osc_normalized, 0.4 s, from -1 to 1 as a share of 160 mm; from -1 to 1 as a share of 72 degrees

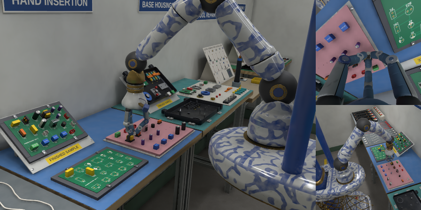R 489 175 57, 1 -1 -100, 79 62 0, 8, tips 0 -12 147, 12 7 147, -9 5 146. Base. Camera -248 958 510, 60 -74 -31, -77 -64 5

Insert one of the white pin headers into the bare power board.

[-0.307, 0.455, -0.108, 0.000, 0.002, 0.349, 1.00, 0.000, 0.000, 0.000, 0.000, 0.000, 0.000, 0.000, 0.000, 0.000, 0.000, 0.000, 0.000]
